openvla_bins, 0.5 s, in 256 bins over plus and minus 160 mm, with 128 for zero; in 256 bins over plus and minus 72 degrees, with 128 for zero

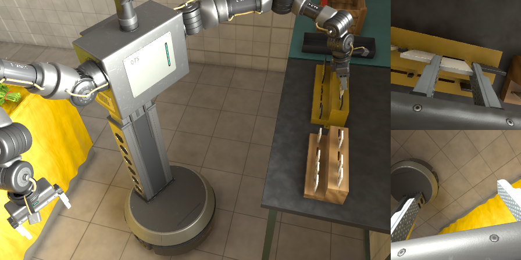R -402 241 923, 8 67 74, -69 58 -45, 110. L 631 -198 1439, 35 69 63, -28 72 -63, 41. Base. Camera 1154, -8 -67 -74

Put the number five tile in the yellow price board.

128 128 128 128 128 128 255 129 134 135 128 128 128 72 128 128 128
